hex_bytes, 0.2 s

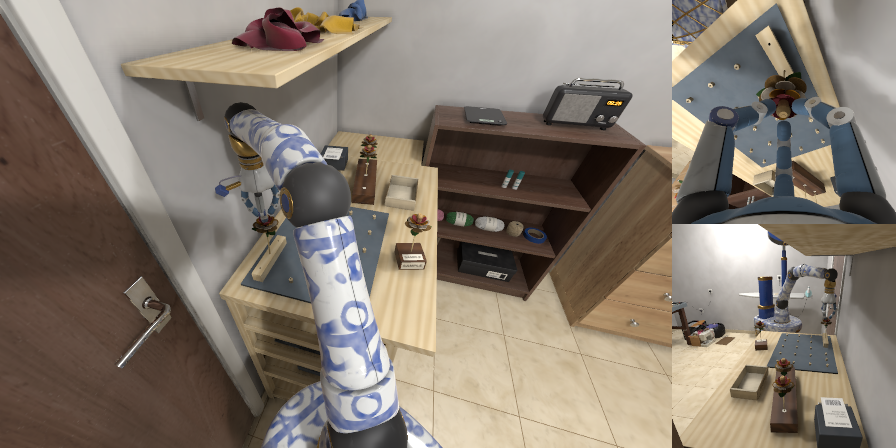R -197 459 589, 0 100 1, -24 -1 97, 23, tips 0 -19 146, 17 10 147, -17 10 147. Base. Camera 1504, 0 65 76, 100 0 0

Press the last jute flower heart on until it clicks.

7F47FC8118237EB7FFE8980082C7FF7C67DF7FF8387E0800800800800
